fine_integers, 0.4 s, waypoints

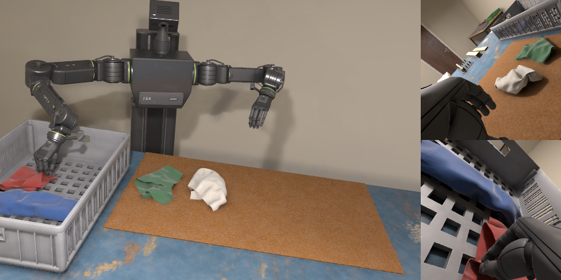R 539 -435 35, 3 -3 -100, 78 -62 4, 0, tips 12 33 105, 14 42 105, 5 37 56, -9 35 50, -18 34 45. L 448 322 188, 13 -11 -99, -78 61 -17, 40, tips 13 -13 104, 18 -66 105, 3 -65 105, -11 -66 102, -23 -68 92. Base. Camera 1901 -265 807, -87 25 -41, 23 97 10
53877,-43537,3470,27958,13498,233,0,1156,3301,10523,1419,4249,10524,540,3668,5571,-874,3510,4975,-1786,3403,4535,44778,32247,18754,-13431,27489,-2381,3999,1266,-1290,10436,1797,-6558,10497,329,-6540,10532,-1071,-6627,10237,-2323,-6771,9183,0,0,0

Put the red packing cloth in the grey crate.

52997,-43635,2860,28021,14184,-18,0,1355,4335,10192,1623,3278,10200,537,3666,5629,-894,3530,4949,-1744,3403,4538,44777,32249,18753,-13434,27494,-2390,4000,1275,-1298,10438,1784,-6511,10579,345,-6585,10515,-1013,-6654,10182,-2289,-6773,9195,-1,-2,0
